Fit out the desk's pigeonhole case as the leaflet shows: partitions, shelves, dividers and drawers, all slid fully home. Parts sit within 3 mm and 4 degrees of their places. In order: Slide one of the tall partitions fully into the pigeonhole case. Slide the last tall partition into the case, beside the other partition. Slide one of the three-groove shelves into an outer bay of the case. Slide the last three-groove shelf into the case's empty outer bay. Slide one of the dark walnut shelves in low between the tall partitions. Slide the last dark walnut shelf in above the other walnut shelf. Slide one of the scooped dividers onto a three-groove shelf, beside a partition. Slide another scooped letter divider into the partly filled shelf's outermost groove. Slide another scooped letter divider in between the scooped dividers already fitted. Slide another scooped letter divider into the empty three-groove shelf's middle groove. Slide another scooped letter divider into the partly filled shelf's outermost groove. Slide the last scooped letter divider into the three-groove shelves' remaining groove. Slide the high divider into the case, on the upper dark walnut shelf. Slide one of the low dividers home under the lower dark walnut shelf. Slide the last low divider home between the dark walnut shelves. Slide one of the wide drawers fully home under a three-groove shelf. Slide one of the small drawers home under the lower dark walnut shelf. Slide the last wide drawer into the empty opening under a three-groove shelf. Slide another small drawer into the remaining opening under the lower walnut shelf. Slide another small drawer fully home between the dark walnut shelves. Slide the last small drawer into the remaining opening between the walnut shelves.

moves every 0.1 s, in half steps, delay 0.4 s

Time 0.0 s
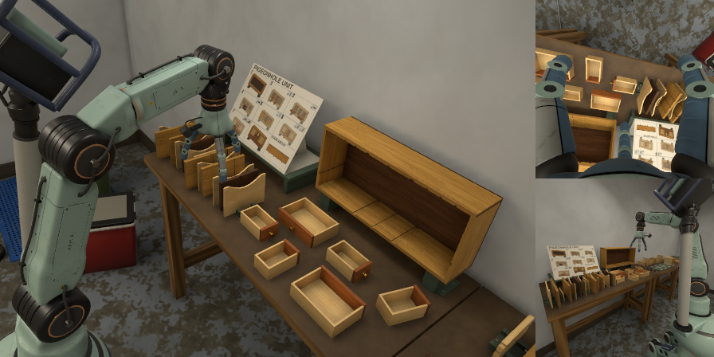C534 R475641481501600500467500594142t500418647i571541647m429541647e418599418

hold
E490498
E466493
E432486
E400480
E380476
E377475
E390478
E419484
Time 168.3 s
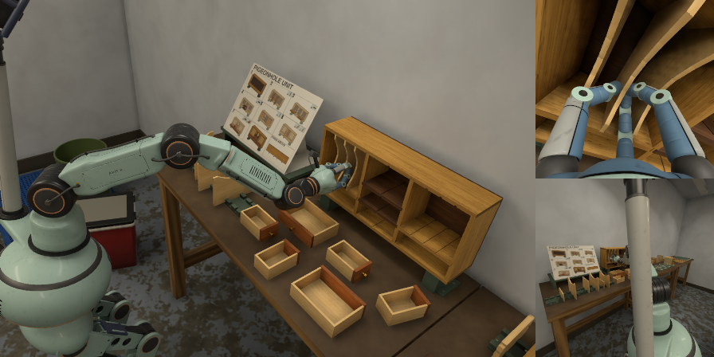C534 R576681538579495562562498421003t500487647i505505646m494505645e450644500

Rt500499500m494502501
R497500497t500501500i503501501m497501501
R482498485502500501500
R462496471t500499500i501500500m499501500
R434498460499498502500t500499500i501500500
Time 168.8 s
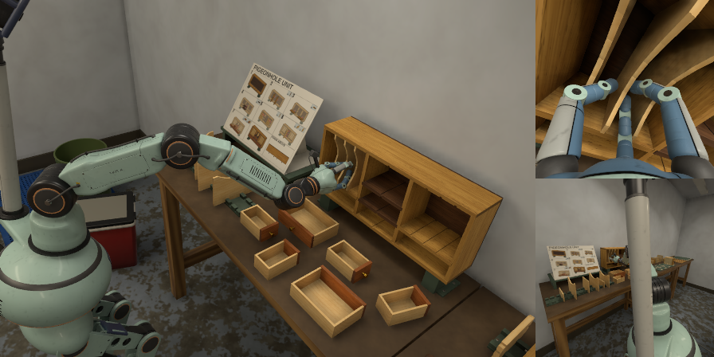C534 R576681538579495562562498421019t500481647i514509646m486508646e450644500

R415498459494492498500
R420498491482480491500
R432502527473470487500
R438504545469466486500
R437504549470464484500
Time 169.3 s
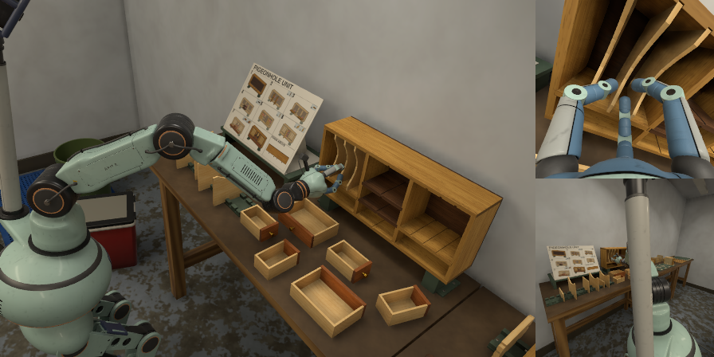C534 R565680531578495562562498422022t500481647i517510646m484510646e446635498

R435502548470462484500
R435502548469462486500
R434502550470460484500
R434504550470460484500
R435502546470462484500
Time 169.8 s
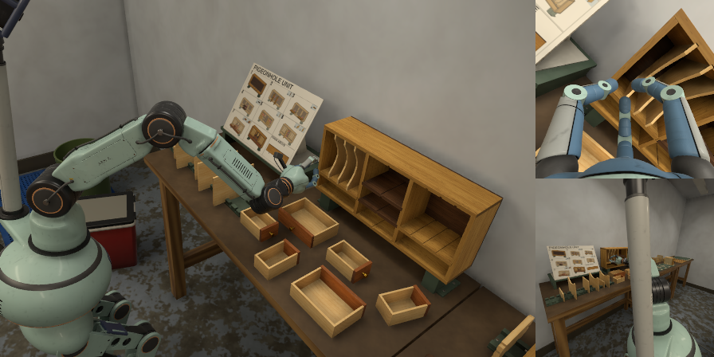C534 R546681540558505581579472445023t500481647i517510646m484510646e441626496

R434502545470462484500
R435500548470462484500
R437502547470464482500
R438502545470464482500
R435502546472464483500
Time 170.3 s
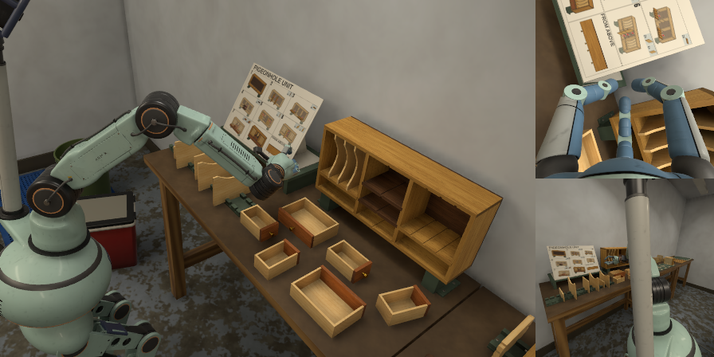C534 R527683553529524593585449486023t500481647i517510646m484510646e437620499

R434502545472462483500
R434502545472462483500
R434504545472464483500
R432504545472464483500
R432502545472462483500
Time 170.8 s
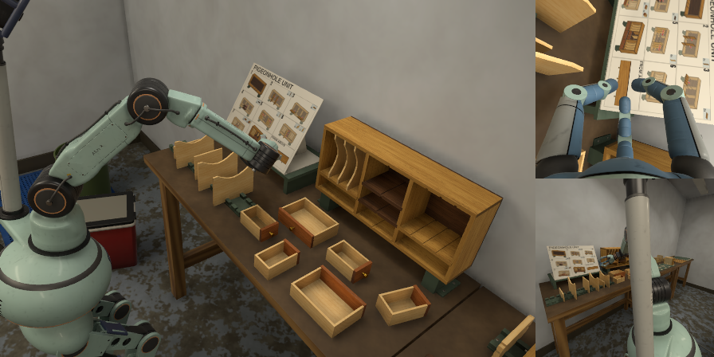C534 R508684566504547588573438530023t500481647i517510646m484510646e430614505

R432504545472462483500
R432504545473462481500
R432504543475464482500
R433502541475464482500
R430502542476462480500
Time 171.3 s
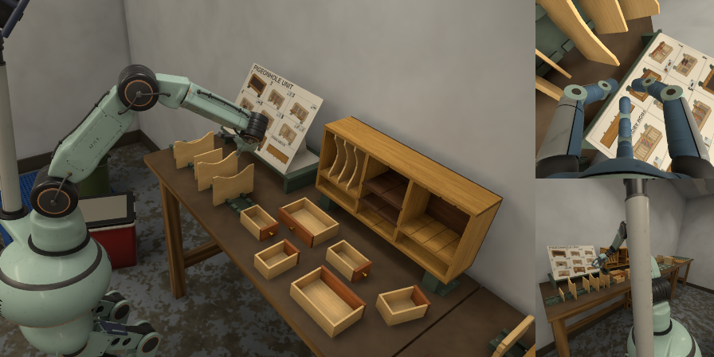C534 R489686578485569571545441567023t500481647i517510646m484510646e422609513

R430504542476462480500
R430504542476464480500
R428506543476462480500
R427508541477462481500
R427508541477462481500
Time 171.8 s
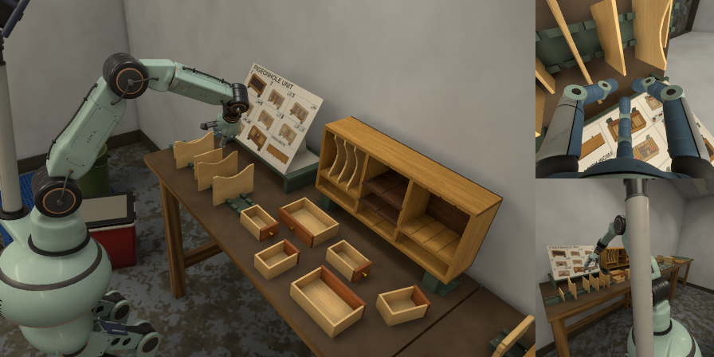C534 R470687589479587545507455589023t500481647i517510646m484510646e412604521

R425510540477462481500
R426510538478462479500
R429508535480464480500
R442506529485470484500
R460504521490480488500
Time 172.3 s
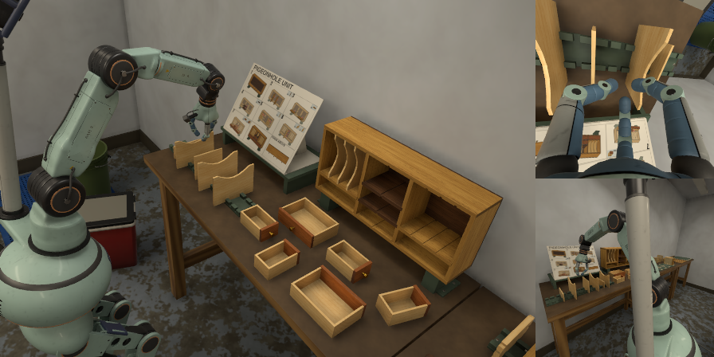C534 R451689600486598517467479592023t500481647i517510646m484510646e402602529

R479502511494488493500
hold
hold
hold
hold
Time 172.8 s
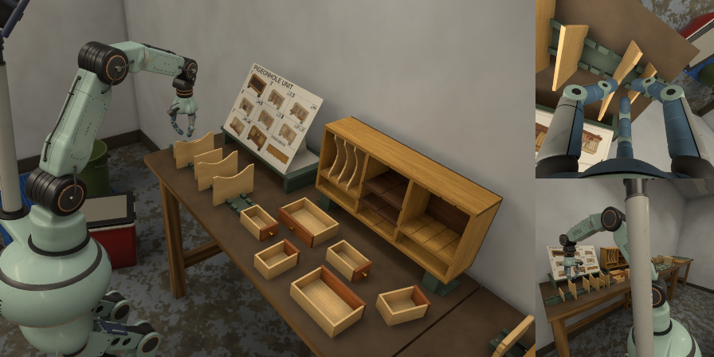C534 R436691607500600500442500581023t500481647i517510646m484510646e394602535

hold
R503524499
R503546499
R503550499501500498500
R502542501
R500536500
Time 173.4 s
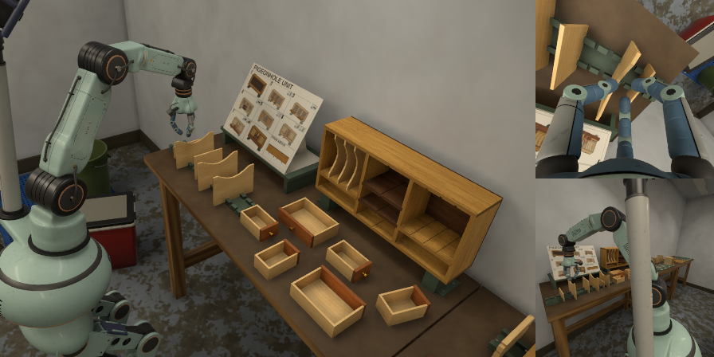C534 R435691608500600500441500581023t500481647i517510646m484510646e393602536

R500532500
R500518500
hold
hold
Rt500505500i496498500m504498500
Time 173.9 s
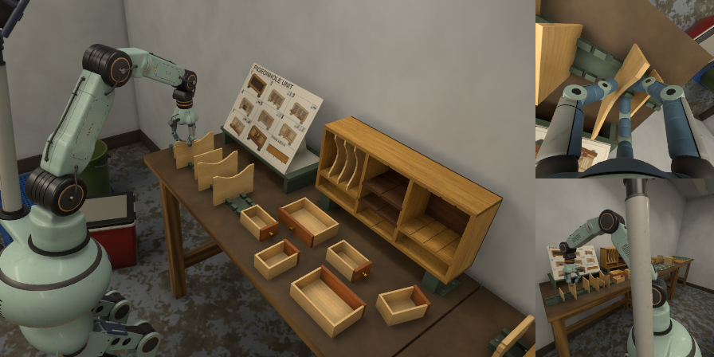C534 R436703607501600500441500581023t500481647i517510646m484510646e395605539

hold
Rt500505500i496498500m504497500
Rt500505500i496497500m504497500
Rt500505500i496497500m504497500
Rt500501500i496497500m504497500
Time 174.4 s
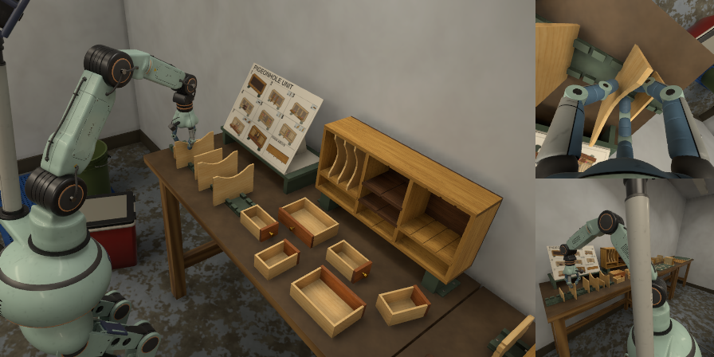C534 R436705607501600500441500581019t500483647i515509647m485509647e396605539

Rt500499500i495497500m500500499
Ri494497499m499500499
Rt500503499i498499499m502499499
Rt500510495i492494494m510494495
Rt500517491i485489488m519489489
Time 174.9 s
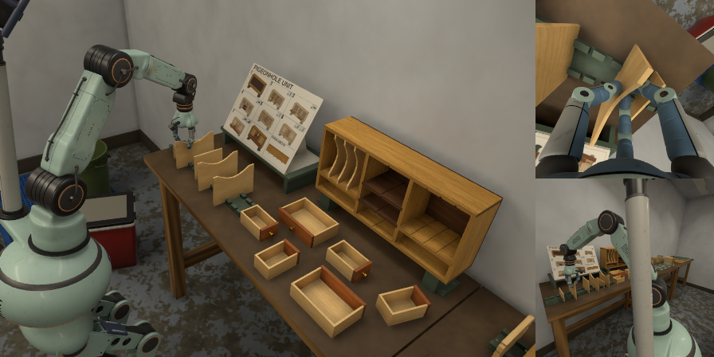C534 R436705607501600500441500581009t500487647i511506647m490506647e396605539

Rt500520488i480486484m521487485
Rt500519489i482486485m517487487
R500490500i482486486
R500478500
R498464499i483486486
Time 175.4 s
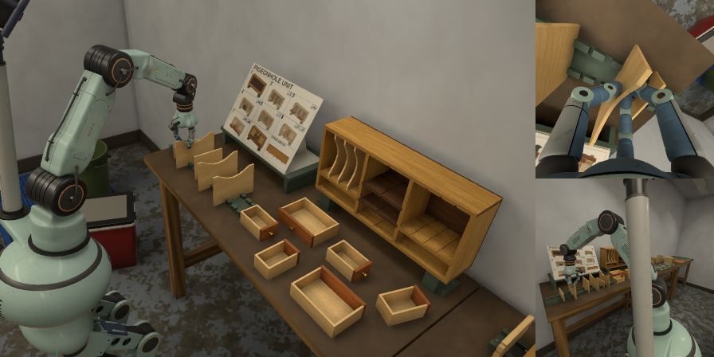C534 R436705607501600500441500581002t500488646i506505645m494505645e396605539

R498450499
R495430496
R490412492
R486400491t500518490i484485487m515487488
R485402488
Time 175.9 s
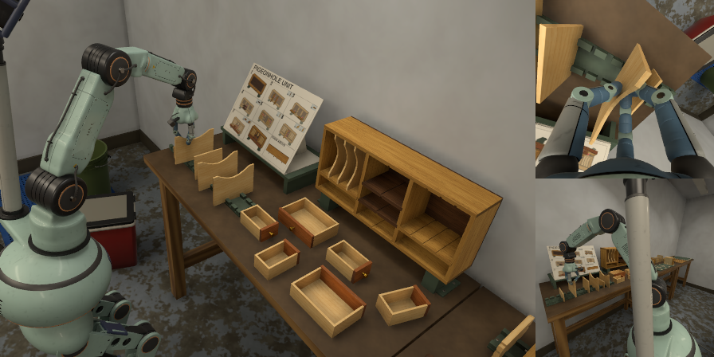C534 R436700607501600500441500581001t500488646i506505645m495505645e395604538

R488422491
R493446495
R496474499m515486488
hold
R500500500
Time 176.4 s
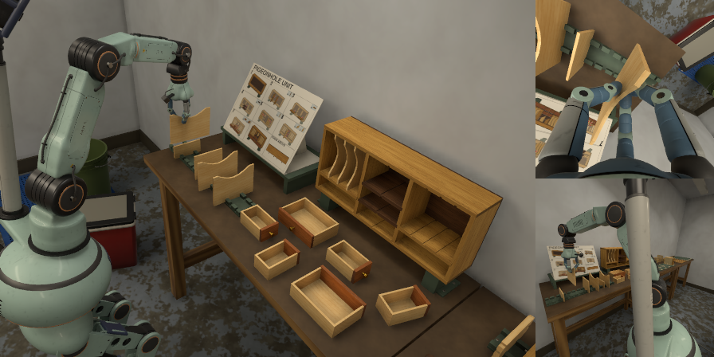C534 R433675605501600501441500581001t500488646i506504645m495504645e390598530

Rt500519489i485485487m514486488
hold
B500498500
B500494500
B499490500
B499486500
Ri486484487m513485488 B499483500
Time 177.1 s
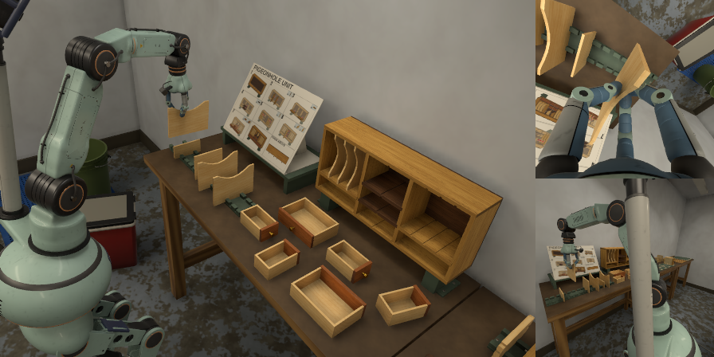C534 R432670604501600500441500581001t500488646i506504645m495504645e389597529

B499480500
B499476500
B498473501
B498471501
B498469500
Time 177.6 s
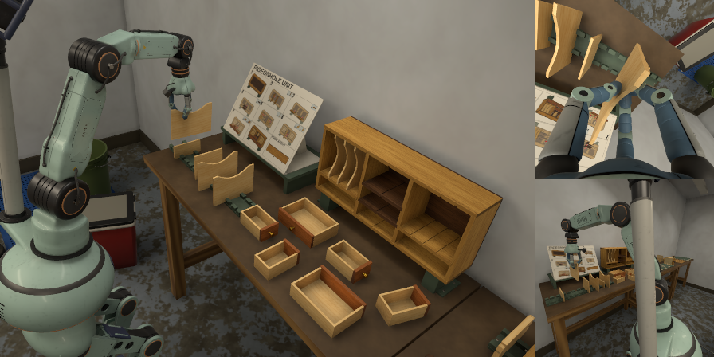C534 R436670600501600500441500581001t500488646i506504645m495504645e393597524

B498466500
Rt501520488i487484488m512485489 B498464500
B498463500
B498463501
B498463501
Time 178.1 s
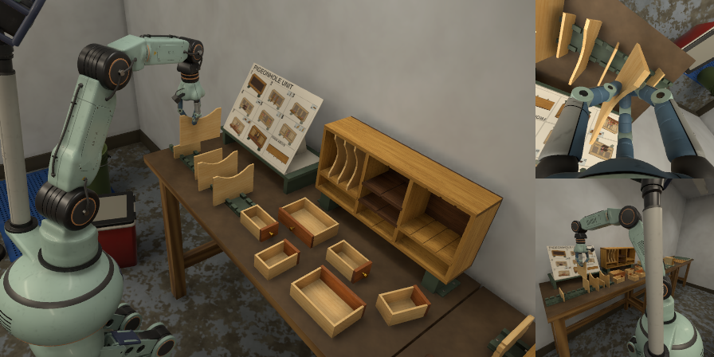C534 R446670589501600500441500581001t500488646i506504645m495504645e403597514

B498463500
B498463500
Rt501520488i488484488m511485489 B498463500
B498465500
B498467501
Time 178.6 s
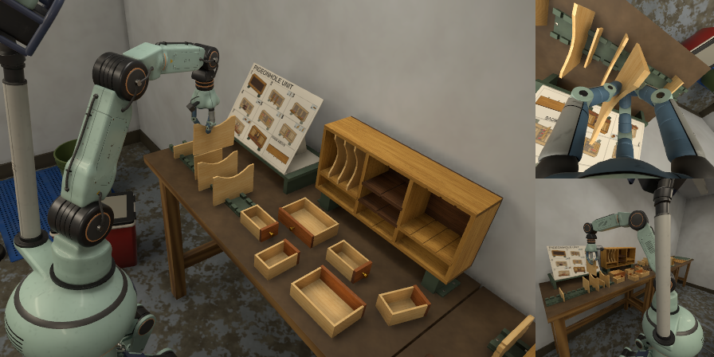C534 R460670574501600500441500581001t500488646i506504645m494504645e417597499

B498468501
Rt501521488i488484489m510485490 B498471500
B498473500
B498477500
B499480500
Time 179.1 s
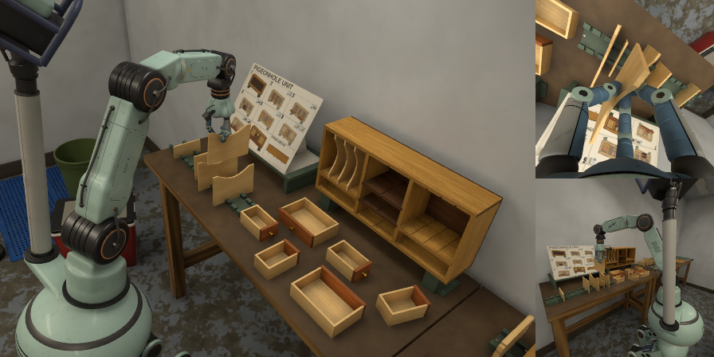C534 R474670560501600500441500581002t500487647i506503645m494504645e431597484

B499483500
B499487500
B500491500
B500494500
Rt501521487i489484489m509484490
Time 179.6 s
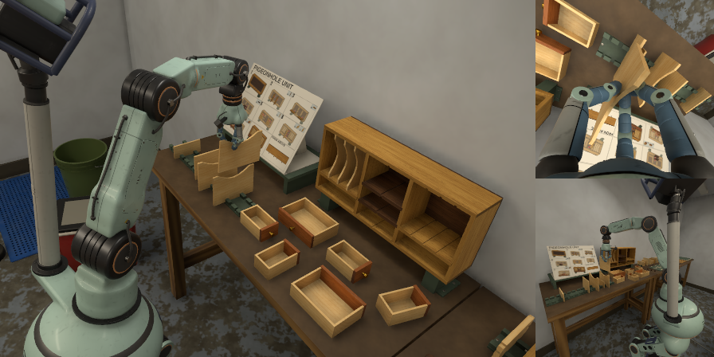C534 R483670550501600500441500581002t500487647i506503645m494504645e440597474

hold
hold
hold
hold
R507504492499510508500
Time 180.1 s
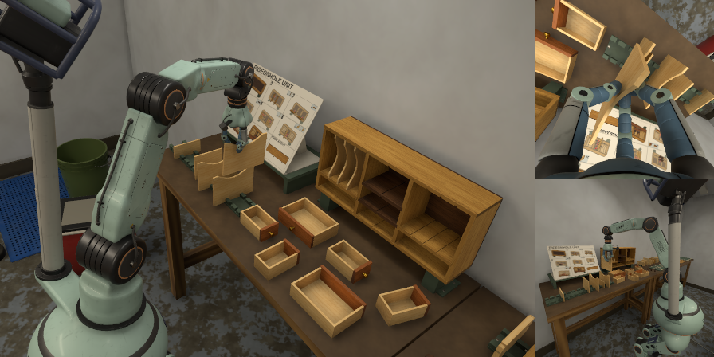C534 R487670546501600500441500581002t500487647i506503645m494503645e444597471

R512508485496522516500
R519510479493530523500
R521510478494536528500
R524508477495538530500t501521488m508484491
R522506476494538532500t501521488
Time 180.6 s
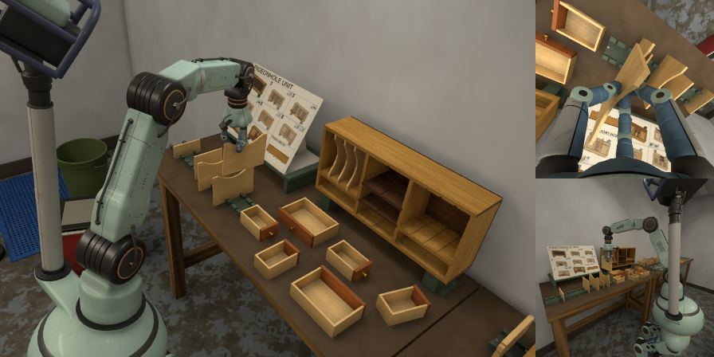C534 R487670546498600500443499582002t500487646i506503645m494503645e444597471

R522506476492538531500t500519489i480489485m519489486
R525506475494538532500
R525506475494536532500
R523504474493536534500
R523504474493536534500t500519490i481488485
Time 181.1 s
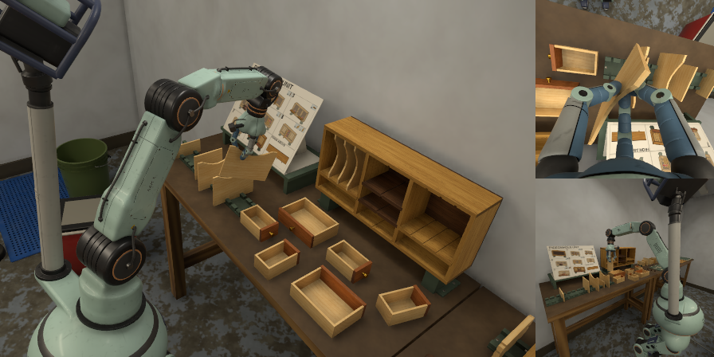C534 R491673540472596500474493596002t500487646i506503645m494503645e454602473

R525504475493536534500
R526504476493534534500
R527504474493534534500
R525506473493534534500
R525506473494534536500
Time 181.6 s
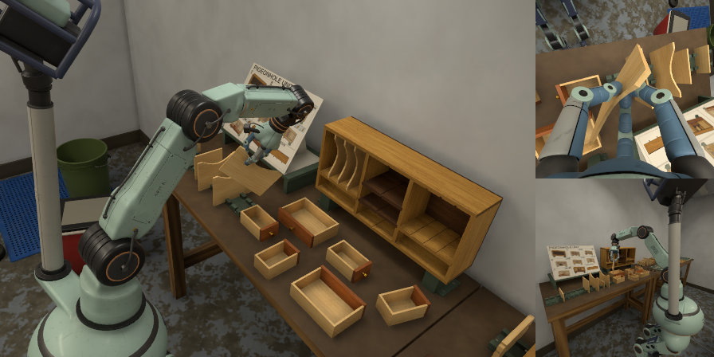C534 R497674533445583509512497599001t500488646i506504645m495504645e465608473

R528506472494534536500
R530506473493534536500
R532506474493534536500
R532506474493534536500
R532506472493532536500
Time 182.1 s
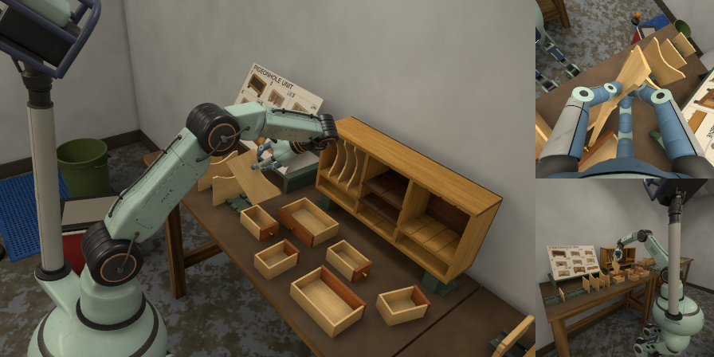C534 R504674526426562526542512590001t500488646i506504645m495505645e476614469

R532506472494532536500
R533508474494532536500
R533506474493532536500
R534506472494532538500
R534504472494530538500
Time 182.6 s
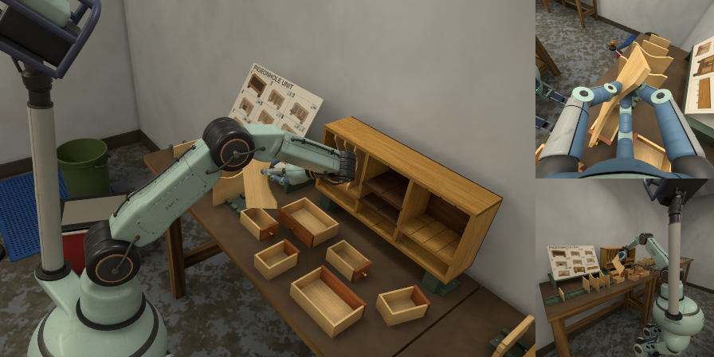C534 R512675519421538548560535571001t500488646i506504645m495505645e485620462

R536504473494530538500
R536504473496530539500
R537504471497528540500
R538504469497528542500
R538502469497528542500
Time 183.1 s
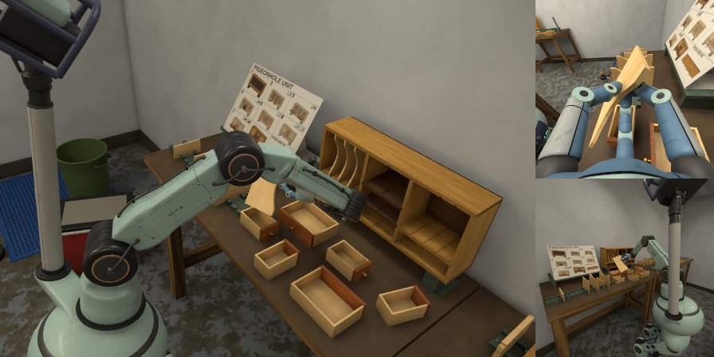C534 R522676512430515570562561549001t500488646i506504645m495505645e491624455

R538500469499526542500
R536502467501524543500
R537502465501524543500
R540500464502524544500
R538498463505522543500
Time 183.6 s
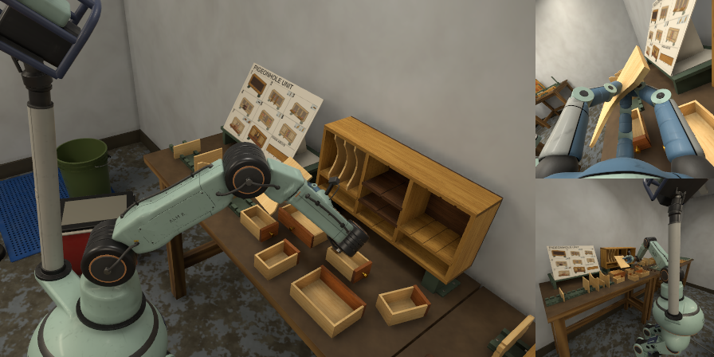C534 R533677505450494586544584532001t500488646i506504645m495505645e495627448

R539498461505522543500
R539498459507522543500
R538500457509520544500
R539502455509520544500
R539502455509520544500
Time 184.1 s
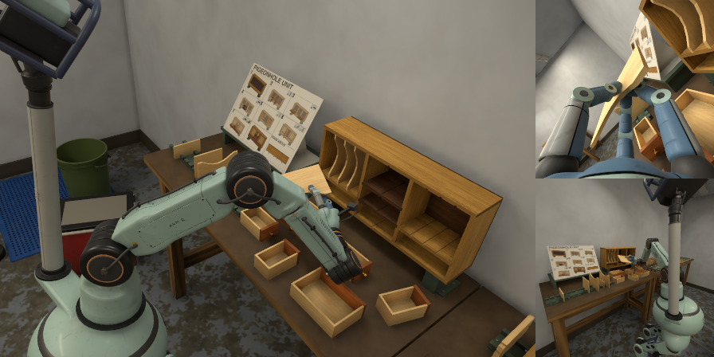C534 R544676495477476594512596527001t500488646i506504645m495505645e497629441

R540500453511520545500
R540500453511520545500
R540502453511520545500
R539502455513518544500
R540502453513520544500
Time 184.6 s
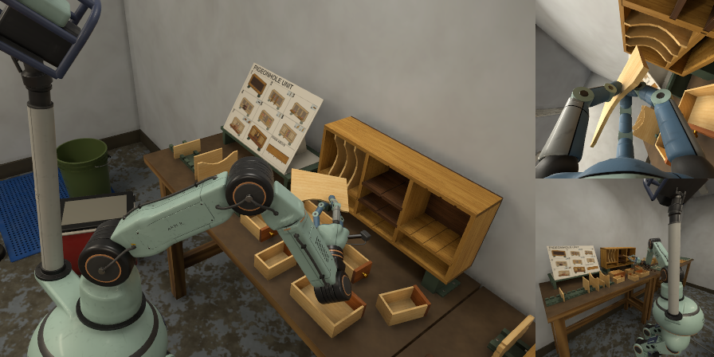C534 R556676483508466594479591535001t500488646i506504645m495505645e498629435

R541504454513520544500
R541506456513518544500
R540506458513518544500
R538504457515520544500
R536504456516522543500
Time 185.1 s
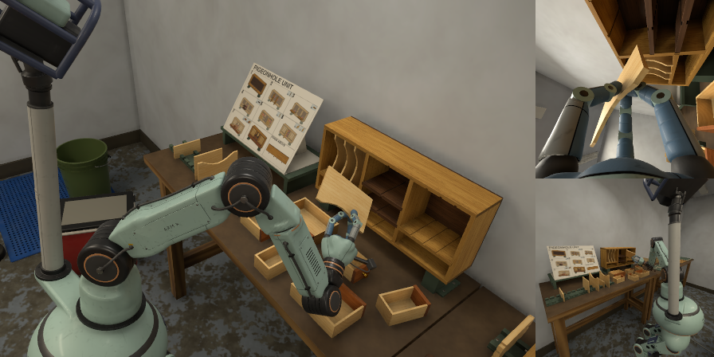C534 R568676470539466585451571551001t500488646i506504645m495505645e496626431

R536504456516522541500
R536506456516522541500
R534504457519522540500
R533504464518520537500
R538504474516518532500
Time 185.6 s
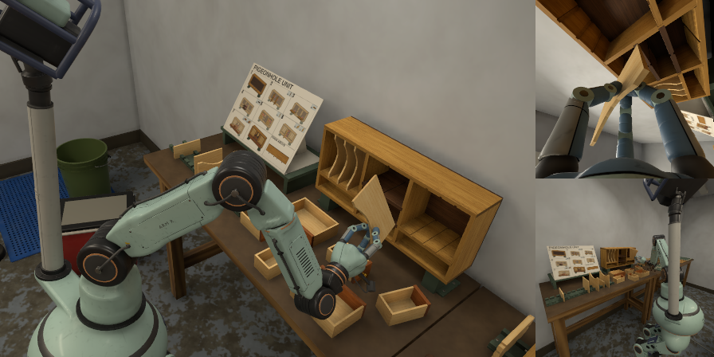C534 R580678457566477572439539569001t500488646i506504645m495505645e492620429

R539502498510512519500
R538500517
R524500516
R509500505500502500500
hold
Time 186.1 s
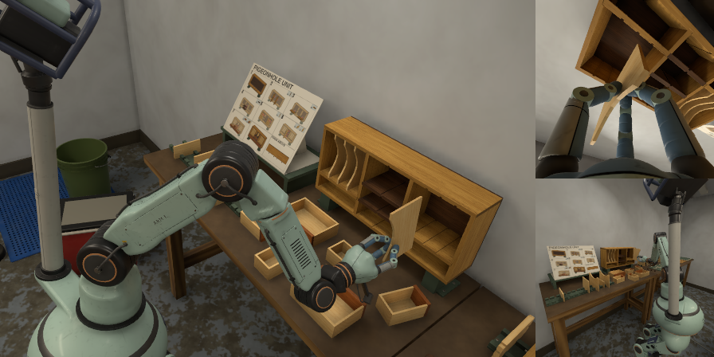C534 R590680446583494555445505583001t500488646i506504645m495505645e488615429

R497500501
R499500502
R505502504
R510504506502498501500
R513506509502496501500
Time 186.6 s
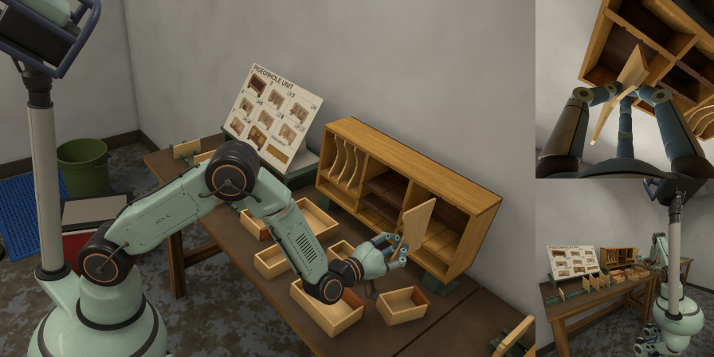C534 R596680448585495553447501585001t500488646i506504645m495505645e489616431

R513506509503496499500
R512506509
R510506506502498501500
R509504505
R507502505
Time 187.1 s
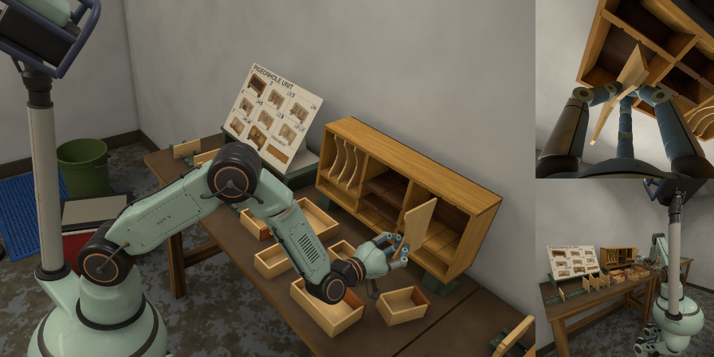C534 R598681450584495554446501584001t500488646i506504645m495505645e490618432

hold
hold
R500502500
hold
hold
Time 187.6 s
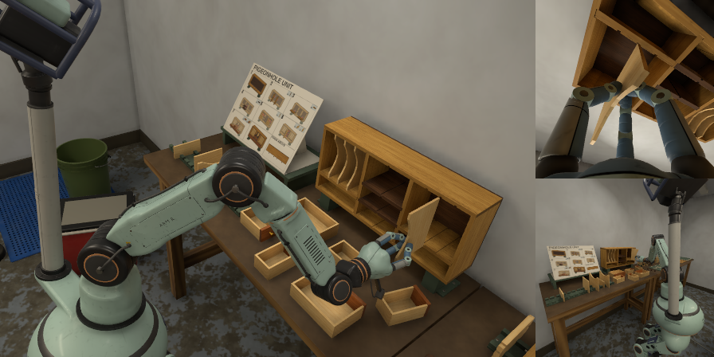C534 R600682451583494555445499583001t500488646i506504645m495505645e492620432

hold
R502498501
R504498501
R507498505
R510500508
R513500509
R512500509
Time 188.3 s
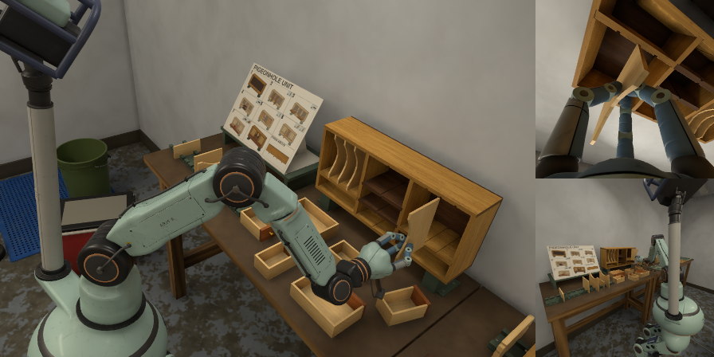C534 R601682452583494555445499583001t500488646i506504645m495505645e492621432

R507500505
hold
hold
R517498511
R534498524
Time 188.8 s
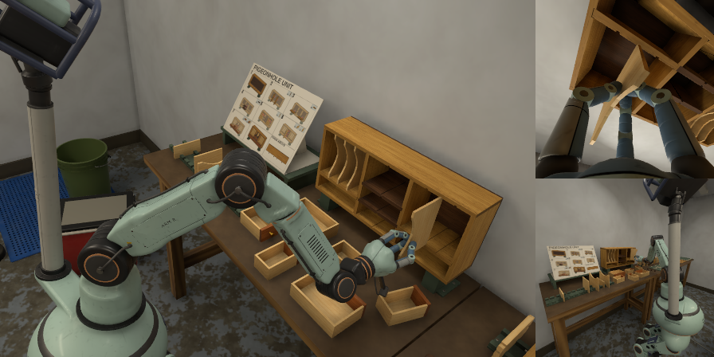C534 R603682454583494555445499583001t500488646i506504645m495505645e493622433

R543500532502500501500
R546502535
R546500535
R545500534
R543500532
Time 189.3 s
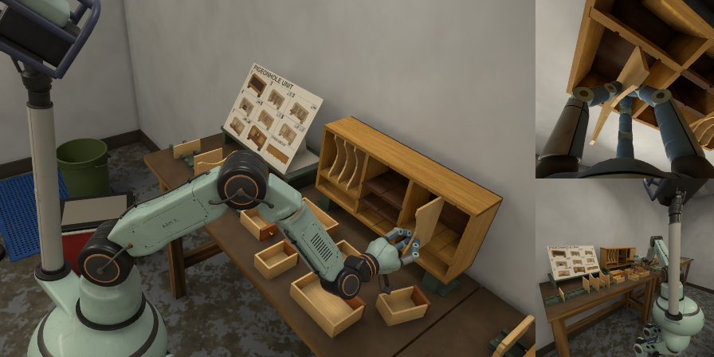C534 R607682456583494555445500583001t500488646i506504645m495505645e495624434

R540500528
R530500522
R518500514
R515500512
R513500509
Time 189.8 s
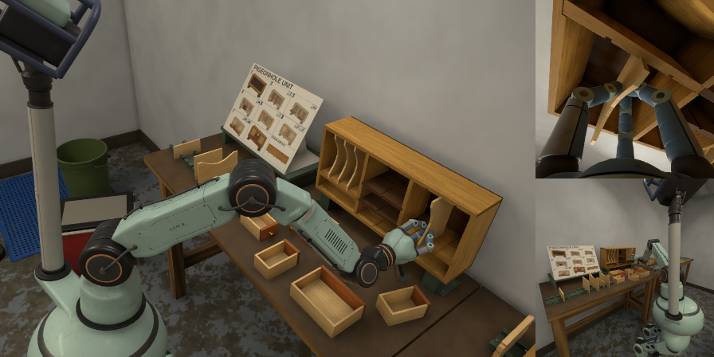C534 R620682466583494555444499583001t500488646i506504645m495505645e499632438

R509500505
hold
R503500503
hold
hold
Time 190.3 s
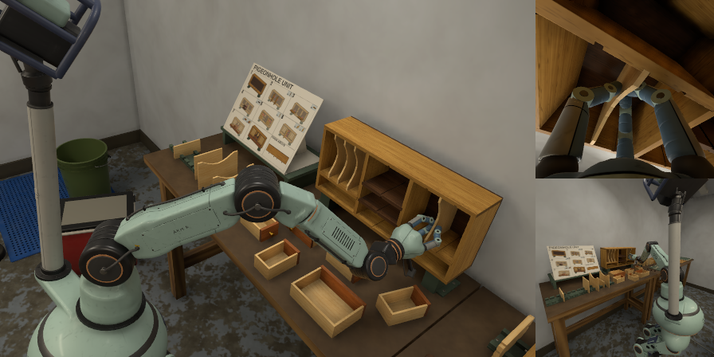C534 R626682470583494555445499583001t500488646i505505645m495505645e502637439

R502500501
R500500500t500514492i485490489m514491490
Rt500505498i495497497m505497497
Rt500499500i501500500m499500500
Rt500497500i502501500m497501500
Rt500495500i504502500m496502500
Rt500494499i507503500m493503500
Rt500496500i507503501m493503502
Rt500499500
Rm497501501
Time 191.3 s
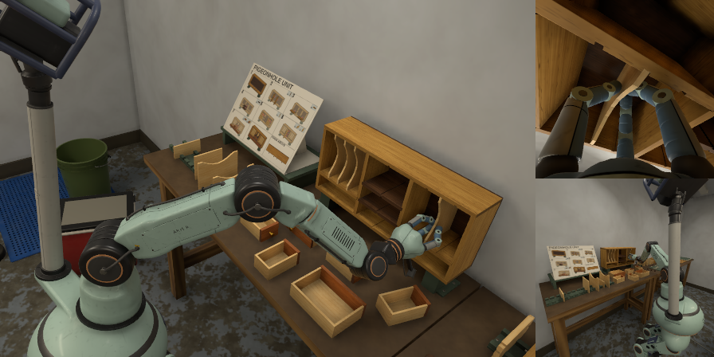C534 R626682470583494555445499583006t500486647i507506646m493506645e502637439

R496500499507500505500t500501500m498500500
R489498496512498509500i501500500
R466498478509498505500
R440498460t500499500i502501500m498501500
R425498467493492497500
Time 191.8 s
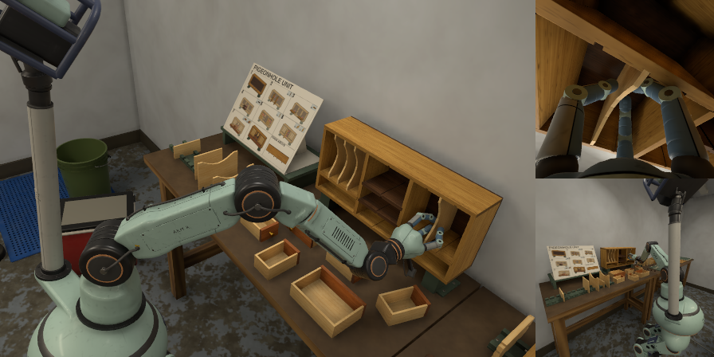C534 R626682470583494555445499583019t500481647i514509646m486509647e502637439

R417498487483482494500
R425500516476472489500i501500500
R435500541471466487500
R437500553467462485500
R435502552467462485500
